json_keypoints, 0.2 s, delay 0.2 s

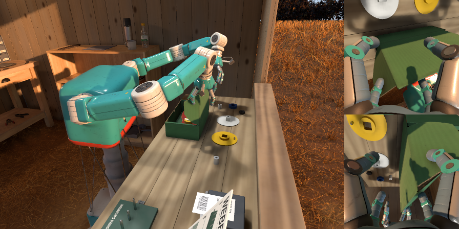R 511 -34 1026, -2 42 -91, -66 68 33, 95, tips 0 -54 123, 58 0 123, 0 54 123, -53 0 123. L 545 201 1026, -14 -38 -91, 56 -79 25, 97, tips 0 53 123, 54 0 123, 0 -57 122, -55 0 122. Base. Camera 540 -960 1401, -17 88 -45, 98 17 -5
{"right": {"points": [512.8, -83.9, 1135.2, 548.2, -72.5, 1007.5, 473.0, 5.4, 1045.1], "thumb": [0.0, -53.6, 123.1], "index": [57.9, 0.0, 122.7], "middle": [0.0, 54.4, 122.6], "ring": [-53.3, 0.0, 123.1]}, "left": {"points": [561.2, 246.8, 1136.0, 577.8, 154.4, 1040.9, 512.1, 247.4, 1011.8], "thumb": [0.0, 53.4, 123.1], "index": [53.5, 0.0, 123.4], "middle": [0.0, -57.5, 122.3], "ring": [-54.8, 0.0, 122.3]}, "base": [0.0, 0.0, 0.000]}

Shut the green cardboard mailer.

{"right": {"points": [510.9, -68.2, 1123.6, 533.5, -49.3, 995.1, 465.6, 23.2, 1040.1], "thumb": [0.0, -53.0, 123.0], "index": [52.0, 0.0, 123.7], "middle": [0.0, 49.0, 123.6], "ring": [-52.8, 0.0, 123.1]}, "left": {"points": [555.7, 232.5, 1124.4, 557.7, 144.3, 1028.5, 499.0, 224.6, 1007.4], "thumb": [0.0, 53.6, 123.1], "index": [53.9, 0.0, 123.4], "middle": [0.0, -51.7, 123.2], "ring": [-48.2, 0.0, 123.7]}, "base": [0.2, 0.0, 0.000]}
